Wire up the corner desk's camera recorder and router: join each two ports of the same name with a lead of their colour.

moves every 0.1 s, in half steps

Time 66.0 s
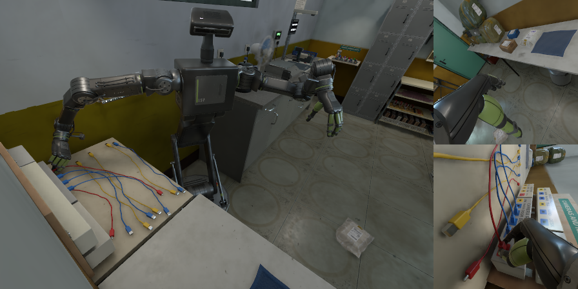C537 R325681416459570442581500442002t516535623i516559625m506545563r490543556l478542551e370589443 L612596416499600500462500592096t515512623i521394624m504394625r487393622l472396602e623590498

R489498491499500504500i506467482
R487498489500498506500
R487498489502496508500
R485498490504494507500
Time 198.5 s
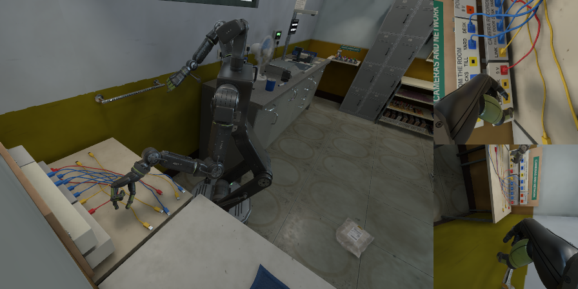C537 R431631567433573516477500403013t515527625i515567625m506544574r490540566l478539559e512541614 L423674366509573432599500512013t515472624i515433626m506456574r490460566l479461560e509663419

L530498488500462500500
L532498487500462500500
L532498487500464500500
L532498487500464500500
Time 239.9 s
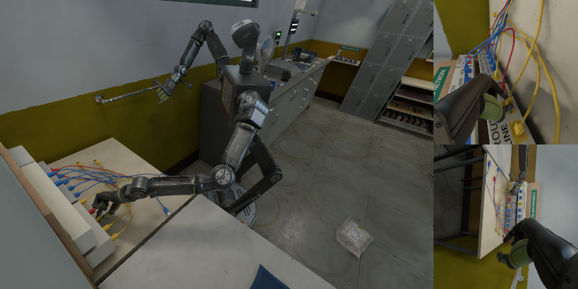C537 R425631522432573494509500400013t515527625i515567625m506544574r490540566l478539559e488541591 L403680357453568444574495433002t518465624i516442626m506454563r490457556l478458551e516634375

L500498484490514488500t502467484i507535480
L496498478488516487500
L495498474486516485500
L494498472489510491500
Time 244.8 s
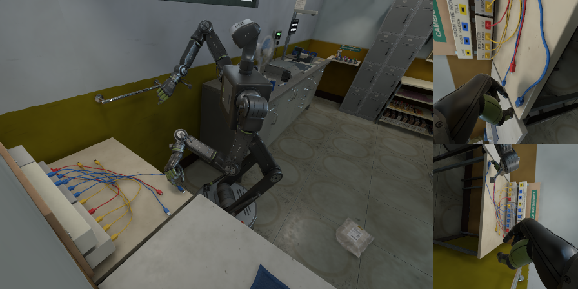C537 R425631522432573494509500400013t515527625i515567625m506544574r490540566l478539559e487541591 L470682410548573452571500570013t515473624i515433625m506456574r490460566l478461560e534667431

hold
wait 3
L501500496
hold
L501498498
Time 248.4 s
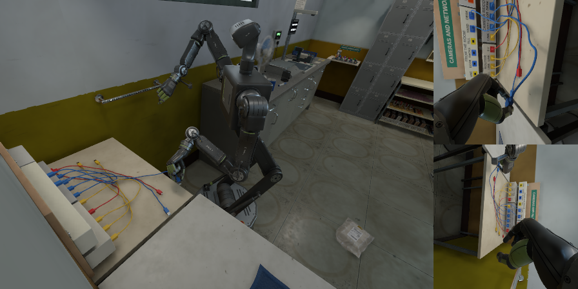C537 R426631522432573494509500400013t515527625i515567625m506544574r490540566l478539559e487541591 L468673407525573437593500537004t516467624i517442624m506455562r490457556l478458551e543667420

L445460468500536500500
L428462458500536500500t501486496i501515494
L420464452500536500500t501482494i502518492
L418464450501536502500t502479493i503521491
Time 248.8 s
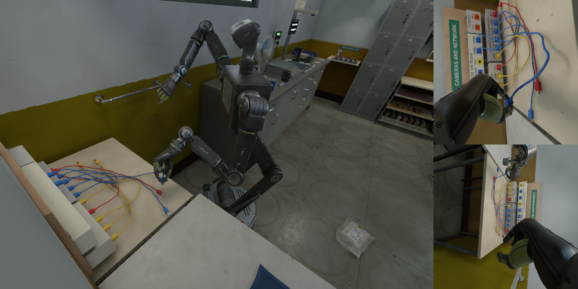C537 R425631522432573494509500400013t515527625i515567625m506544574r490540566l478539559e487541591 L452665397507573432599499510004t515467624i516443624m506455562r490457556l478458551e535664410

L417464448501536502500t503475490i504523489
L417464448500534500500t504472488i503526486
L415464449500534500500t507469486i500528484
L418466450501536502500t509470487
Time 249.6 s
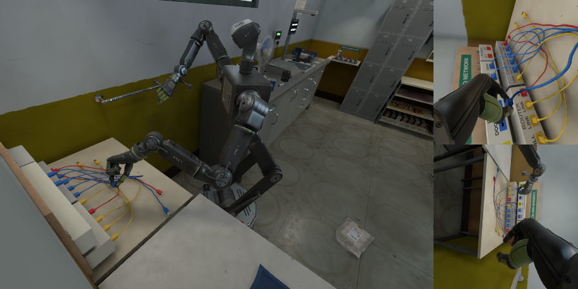C537 R425631522432573494509500400013t515527625i515567625m506544574r490540566l478539559e487541591 L412651375472573438591500459003t515468624i516444624m506455562r490457556l478458551e515647388

L424486444500534500500
L434504444500530500500
L455516452502524501500t503468486
L474522466502516501500
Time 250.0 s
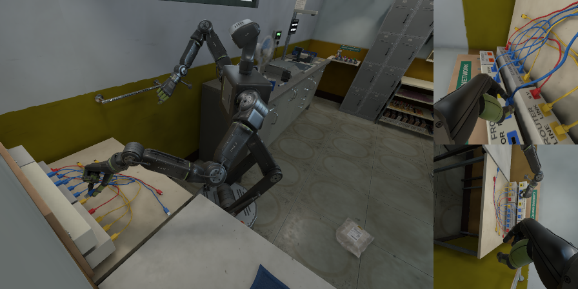C537 R425631522432573494509500400013t515527625i515567625m506544574r490540566l478539559e487541591 L399652364460573445581500441003t517468624i516444624m506455562r490457556l478458551e508637383

L489516484500508500500
L499504496t502475490i504521489
Lt501484494i503514494m500499499r500499499l500500499
Lt500487496i502511496r500500499
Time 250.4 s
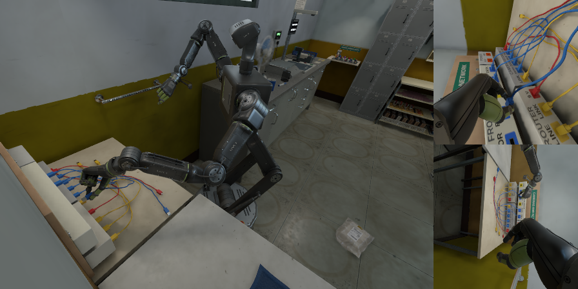C537 R425631522432573494509500400013t515527625i515567625m506544574r490540566l478539559e488541591 L398653363459573446579500439004t517468624i518443624m506455562r490456555l478458550e507636382

hold
Li501512495m500500501l500500501
L502498501
L503498503
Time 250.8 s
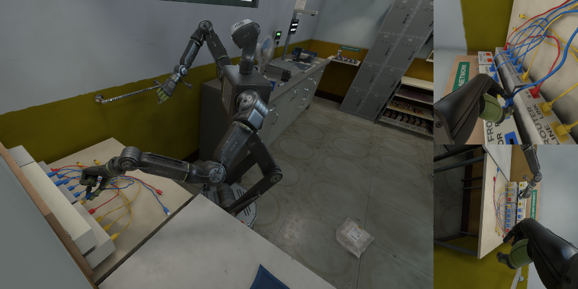C537 R425631522432573494509500400013t515527625i515567625m506544574r490540566l478539559e487541591 L398654363459573446580500439005t516468624i517443624m506455562r490457555l478458551e507636382

hold
hold
hold
L489496491502502499500
L480494481504502499500
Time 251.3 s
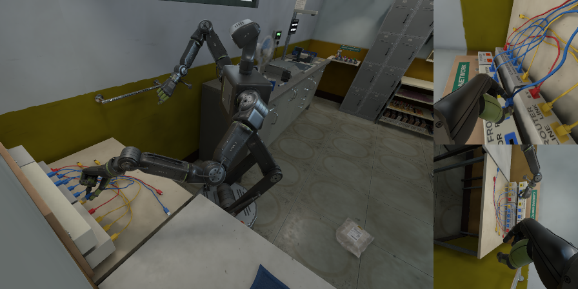C537 R425631522432573494509500400013t515527625i515567625m506544574r490540566l478539559e487541591 L397654362459574446579500439005t516468624i517443624m506455562r490457555l478458551e506635383

L479494477
L481494478502500499500
L487494485
L495496491
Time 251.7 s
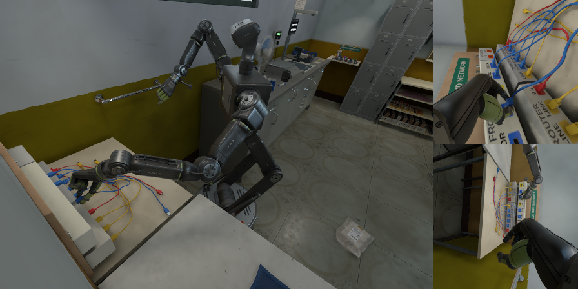C537 R425631522432573494509500400013t515527625i515567625m506544574r490540566l478539559e487541591 L393653358459575448579501439005t515468624i517443624m506455562r490457555l478458551e501631383

L498498494
L496496495
L496496493
L496498493
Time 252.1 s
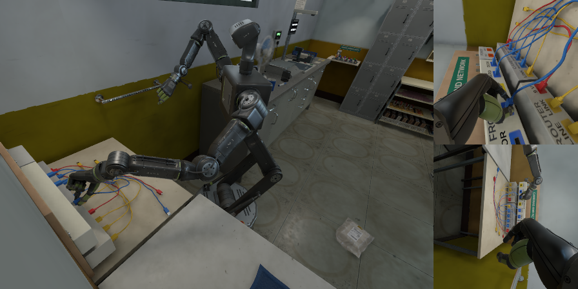C537 R425631522432573494509500400013t515527625i515567625m506544574r490540566l478539559e488541591 L392653356459575448579501439005t516468624i517443624m506455562r490457555l478458551e500630383

hold
Lt500484495i502514494r500500501l501500500
Lt500481494i503517493
Lt501478492i504520491
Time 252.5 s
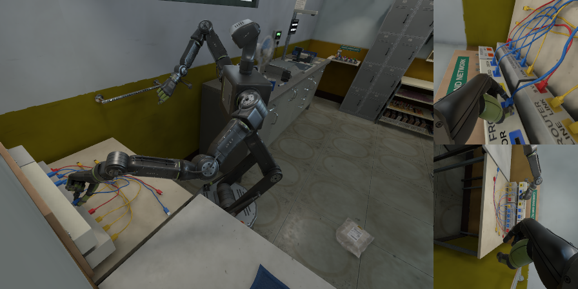C537 R425631522432573494509500400013t515527625i515567625m506544574r490540566l478539559e487541591 L391653356459575448579500439005t516468624i517444624m506455562r490457556l478458551e499629383

Lt501474490i504523488
Lt502471488i505525486
Lt502468486i506528484
hold
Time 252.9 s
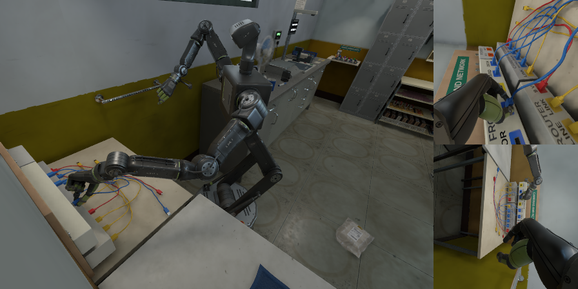C537 R425631522432573494509500400013t515527625i515567625m506544574r490540566l478539559e487541591 L391653356459575448579500439004t516468624i516444623m506455562r490457556l478458551e499629383

L501496498500502500500t502467485i506528484
L500496494498504501500
L499496490495508497500
L499496488492514492500
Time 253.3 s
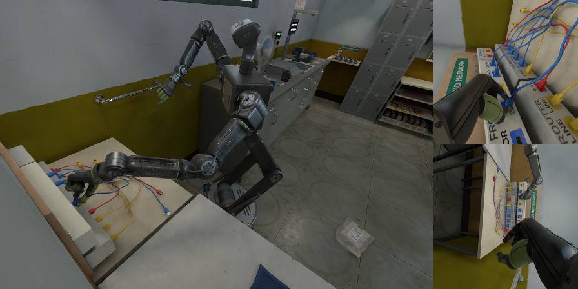C537 R425631522432573494509500400013t515527625i515567625m506544574r490540566l478539559e487541591 L391653355458575448576497435004t516468624i516444623m506455562r490457556l478458551e499628383

L498498486491516490500
L498496484491516490500
L496496478489518489500
L493498475488518487500
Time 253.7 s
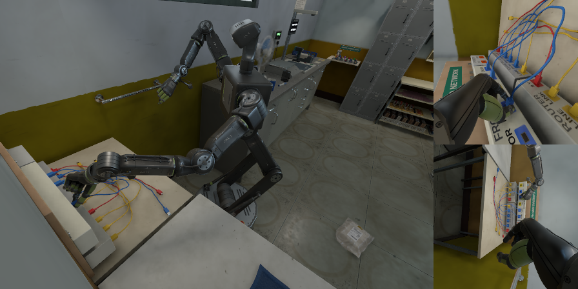C537 R426631522432573494509500400013t515527625i515567625m506544574r490540566l478539559e487541591 L391653354458575449566486426003t519467624i516444623m506455562r490457556l478458551e495622383

L492498473492512492500t501466484i505526486
L495498474
L494500479
L496500485499496502500t498470486i505530484
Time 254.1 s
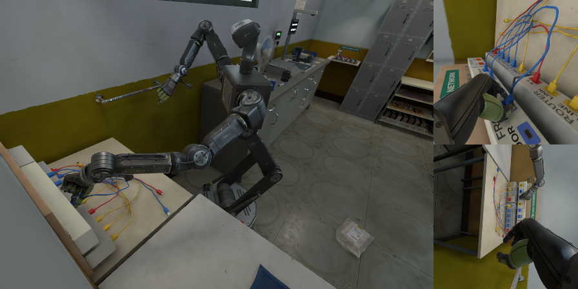C537 R425631522432573494509500400013t515527625i515567625m506544574r490540566l478539559e487541591 L390653353458575449563483424002t522465623i517441624m506455562r490457556l478458551e491618384

L499502488504488507500t498469485i505529485
L502500491511478516500
L503500495514472519500
L503498497511474518500
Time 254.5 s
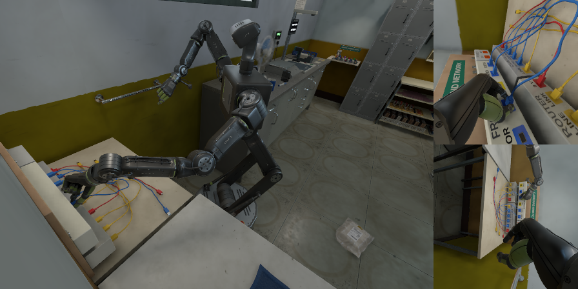C537 R425631522432573494509500400013t515527625i515567625m506544574r490540566l478539559e487541591 L390653353459575449575496434002t518465623i517442624m506455562r490457556l478458551e496624383

L503498497508484512500
Lt503468484
hold
Lt505468484
Lt504476490i504523490
L501498498t501491497i501508497
L499498498t500501500i501499500
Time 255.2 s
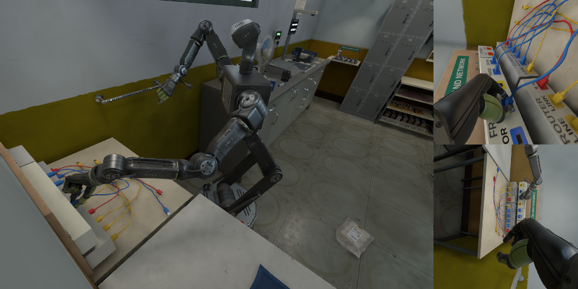C537 R425631522432573494509500400013t515527625i515567625m506544574r490540566l478539559e487541591 L390653354458575449578500437003t517466624i516441624m506455562r490457556l478458551e498627383

L499498498t500503500i501497500
L502496501t500503499i500496500
L512488513
L527478528500498500500t500501500i499500500
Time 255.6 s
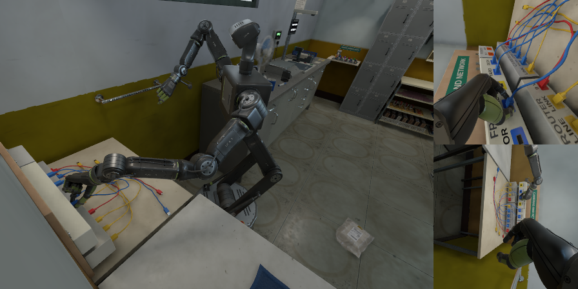C537 R425631522432573494509500400013t515527625i515567625m506544574r490540566l478539559e487541591 L391652355458575448578500437009t517470623i517437624m506455562r490457556l478458551e499628382

L545472543500494500500i500502500
L561476554500488500500t499502501i499499501m500501505r500500503l500500502
L566496544500476500500t499502501i500497501m500500505r500501504l501502505
L564516528500466500500i499497501m500501504r500504505l501503504
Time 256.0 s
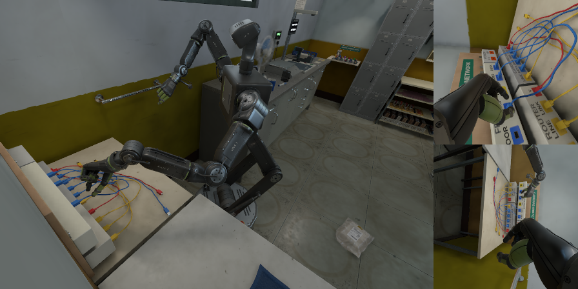C537 R426631522432573494509500400013t515527625i515567625m506544574r490540566l478539559e488541591 L403649364463575444584501445011t516472624i516436625m506455566r490457558l478459553e509636381

L563526518499462498500t499501500i499498500m500502505r500502505l501502505
L563526518499462498500i499499500m500502505r499500504l500500503
L563526518500462500500r500499503l500500503
L563526516500462500500m500500502r500500502e528542532
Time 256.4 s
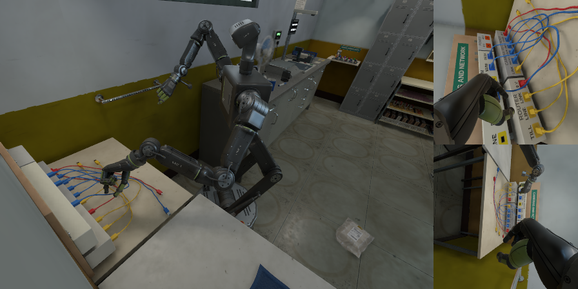C537 R425631522432573494509500400013t515527625i515567625m506544574r490540566l478539559e487541591 L417655368481575436596500471012t515472624i515434625m506458571r490459564l479460558e518645384

L563526516498462501500m500500502
L561528516498462501500r500501501l500500501
L561528516499462498500m500499502r500501501
L563528516499462498500r500500501
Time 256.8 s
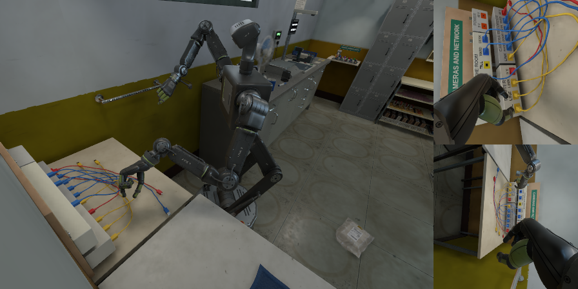C537 R425631522432573494509500400013t515527625i515567625m506544574r490540566l478539559e487541591 L431661371500574433600500500012t515472624i515434625m506458573r490460565l478461559e524653391

L563528516500464500500
L562528514500464500500
L562526514499462498500
L560526514499462498500
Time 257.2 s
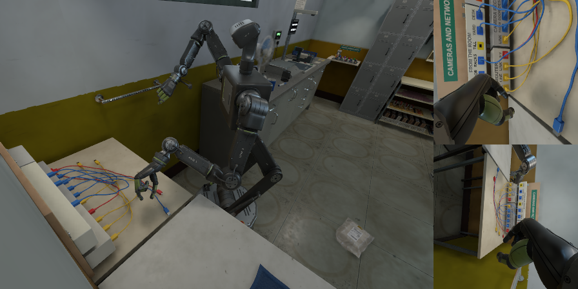C537 R425631522432573494509500400013t515527625i515567625m506544574r490540566l478539559e487541591 L446667374518574435596500528012t515472624i515434625m506457574r490460566l478461560e529658399

L560530512499462498500
L557532511500464500500
L544540508500464500500
L528544505499466498500
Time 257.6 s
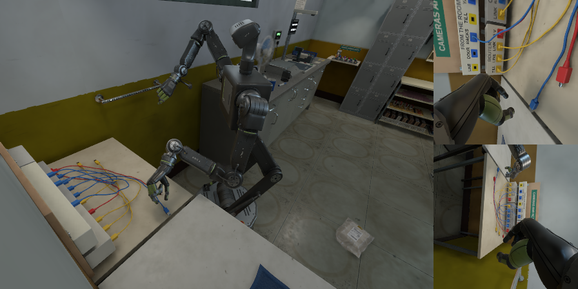C537 R425631522432573494509500400013t515527625i515567625m506544574r490540566l478539559e487541591 L458675377535574443585501553012t515472624i515434625m506457574r490460566l478461560e532662406

L515542502499474498500
L504534501500482500500
L500518500
L501504498500498500500
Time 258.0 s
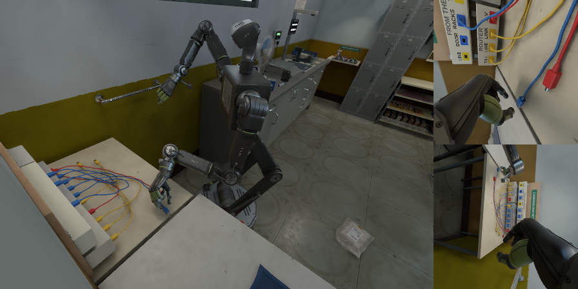C537 R425631522432573494509500400013t515527625i515567625m506544574r490540566l478539559e487541591 L460682378544573448576500565012t515472624i515434625m506457574r490460566l478461560e530663410

hold
L502498499
hold
hold
L501516498
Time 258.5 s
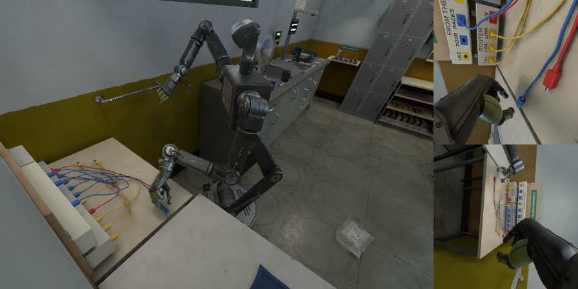C537 R425631522432573494509500400013t515527625i515567625m506544574r490540566l478539559e487541591 L460682378544573448576500565012t515472624i515434625m506457574r490460566l478461560e530663410

L503532497500498500500
L503534497
L502526499
L502520499
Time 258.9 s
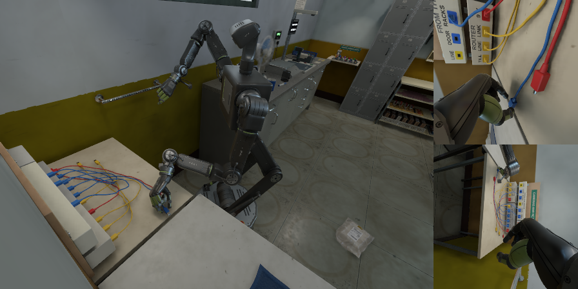C537 R425631522432573494509500400013t515527625i515567625m506544574r490540566l478539559e487541591 L460689377545573449575500566012t515472624i515434625m506457574r490460566l478461560e532664411

L502516499
L502510499
hold
Lt501498500i500503500
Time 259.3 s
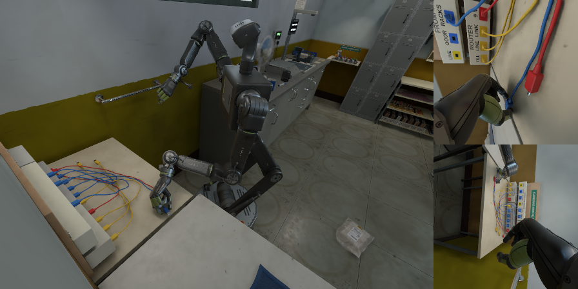C537 R425631522432573494509500400013t515527625i515567625m506544574r490540566l478539559e487541591 L460691377545573448575500566012t514472624i515434625m506457574r490460566l478461560e532664412

Lt502494499i501507499m500500498r500500498l501500498
Lt502488498i502512497m500500497r500500497
L504500499t503478493i504522492m500500497r500500497l501500497
L504498499t504471487i506530485m500500497r500500497
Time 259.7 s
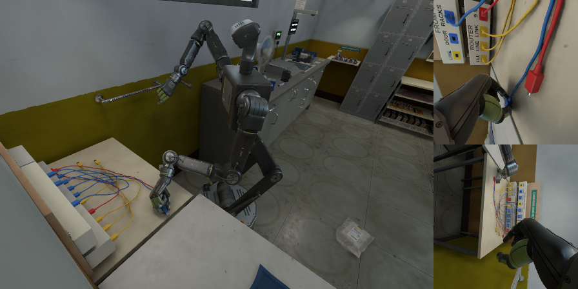C537 R425631522432573494509500400013t515527625i515567625m506544574r490540566l478539559e487541591 L460691377545573448576500566002t515465623i516440624m507457571r490460563l479461557e532664412

L503498497500500500500t504472487m500500497r500500497l500500498
Lt504476489i505526488m500500497r500500497l500500498
Lt502484494i503518493m500500497r500500497l500500498
L502494499t501491497i502512496m500500497l501499498
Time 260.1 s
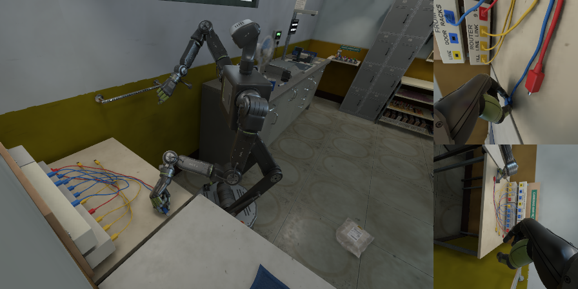C537 R425631522432573494509500400013t515527625i515567625m506544574r490540566l478539559e487541591 L460691377545573448576500566001t515464623i516440624m507457567r490460559l479460554e532664411

L502480499500502500500m500500497r500499497l500499498
L502464499500506500500i502512496m500500497l500499498e502494485
L504458501500516500500m500499498l500499498e514494475
L505458503500528500500
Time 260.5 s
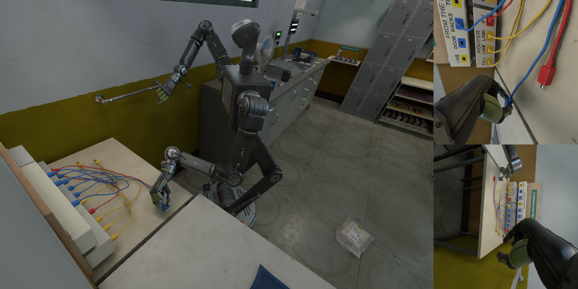C537 R425631522432573494509500400013t515527625i515567625m506544574r490540566l478539559e487541591 L460684377540573444581500558003t515465623i516440624m507456564r491459557l479459552e533663408

L505458503500534500500t502488496i502513496m500499499r499499499l500499499
L502456499500534500500
L495458497500534500500
L486458494500534500500r500498499
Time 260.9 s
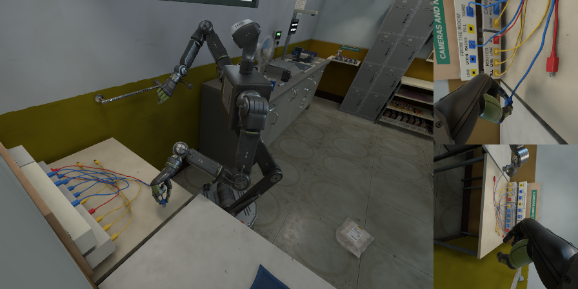C537 R425631522432573494509500400013t515527625i515567625m506544574r490540566l478539559e487541591 L459674377524573436594500535003t515465623i516440624m507455563r490458556l478458551e540661401

L474460489500534500500
L460462484500536500500
L451464481500536500500t501487496i502514495
L448462477500534500500t502483494i503517493
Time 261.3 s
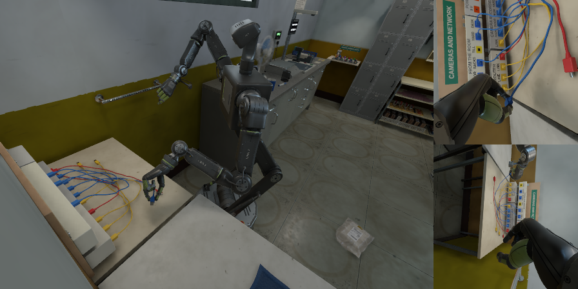C537 R425631522432573494509500400013t515527625i515567625m506544574r490540566l478539559e487541591 L448667373506573432600500509003t515465623i516440624m507455563r490457556l478458551e539657393

L445462476500534500500t502480493i504521492
L446464478500534500500t502477491i504524490
L448464477501536502500t503474489i504527488
L447462475501536502500t505471486i503529484
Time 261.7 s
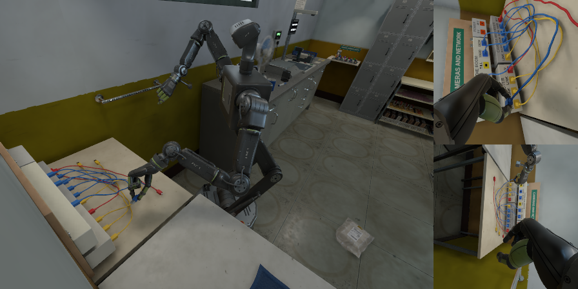C537 R425631522432573494509500400013t515527625i515567625m506544574r490540566l478539559e487541591 L435659367488573433598500482001t513464623i519441625m507455563r490457556l478458551e534650384

L445462476500536500500
L446464478500536500500i504529485
L445466476500536500500t507471486
L447468473500534500500
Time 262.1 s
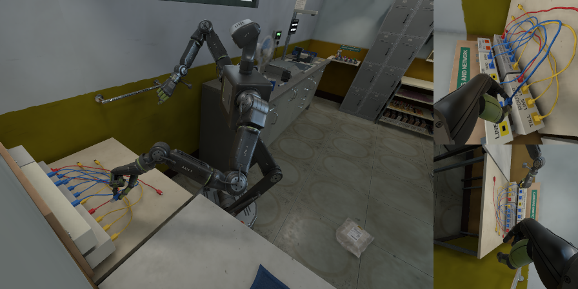C537 R425631522432573494509500400013t515527625i515567625m506544574r490540566l478539559e487541591 L422651362471573438590499457001t513464623i516441625m507455563r490457556l478458551e528641376

L449484466500532500500
L454504461501530502500
L467514464501522502500
L480518472500514500500
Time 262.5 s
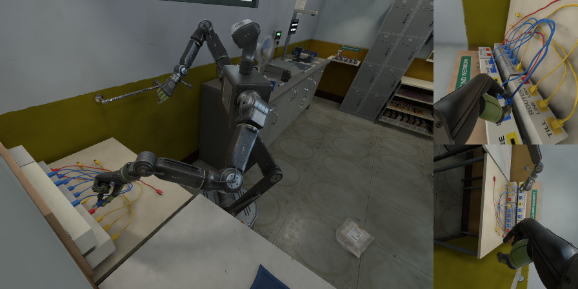C537 R425631522432573494509500400013t515527625i515567625m506544574r490540566l478539559e487541591 L412653354460573445580500441001t513464623i516441625m507455563r490457556l478458551e522634372

L490510486t507474488i505526487
Lt506482493i503519492m500499499l500500499
L502498501501500502500t505489497i502512496
hold
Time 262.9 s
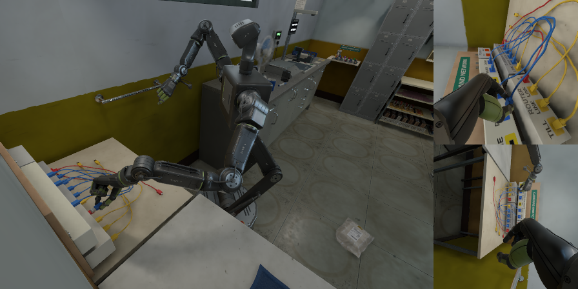C537 R425631522432573494509500400013t515527625i515567625m506544574r490540566l478539559e487541591 L411654353458573446579500439003t517466624i516441625m507454562r490457555l478458550e521634372

Lt501488496
Li502512496
L500498500
L493494490501502498500
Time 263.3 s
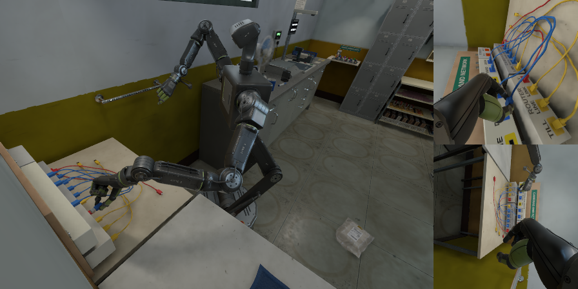C537 R425631522432573494509500400013t515527625i515567625m506544574r490540566l478539559e487541591 L411654353458573446579500439003t517465623i516440625m507454562r490456555l478458550e521634372

L486490479503504495500
L483492476501504496500
L483496478t499488496l500500501
L489496484
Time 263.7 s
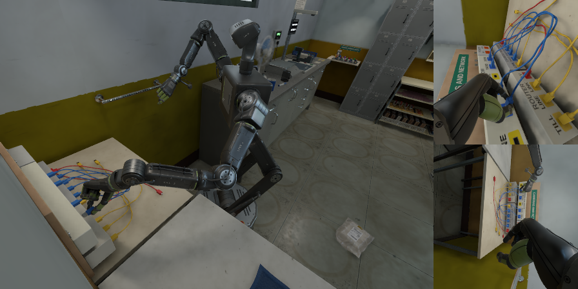C537 R425631522432573494509500400013t515527625i515567625m506544574r490540566l478539559e487541591 L407653347459575447578499437003t517465623i516440625m507454562r490456555l478458551e516630372

L495496491
L496496495
L496496495
L496498495
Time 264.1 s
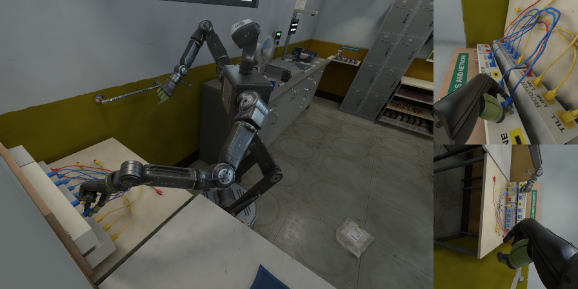C537 R425631522432573494509500400013t515527625i515567625m506544574r490540566l478539559e487541591 L406653346459575447578499437003t516465623i516440625m507454562r490456556l478458551e514629373

L496498495
Lt500487495i502514494m500501501
Lt500483494i502518493
Lt500480492i503521491
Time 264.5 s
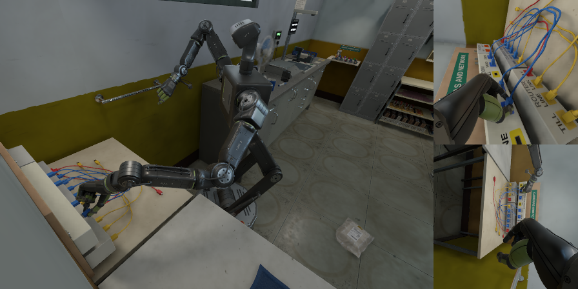C537 R425631522432573494509500400013t515527625i515567625m506544574r490540566l478539559e487541591 L406653346459575447578499437003t517465623i516441625m507455563r490456556l478458551e513629373

L501496496t501476490i504523490
Lt502471487i506528486
L501496496499502502500t502470485i506530484
L500498494498504501500t502469485i505532483
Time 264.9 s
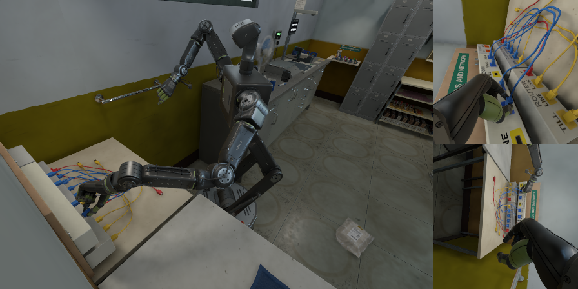C537 R425631522432573494509500400013t515527625i515567625m506544574r490540566l478539559e487541591 L406653345458574448577499436001t517464623i516441625m507455563r490456556l478458551e513629373

L499498490495508495500
L499498488492514492500
L498498486491516490500
L498496484491516490500
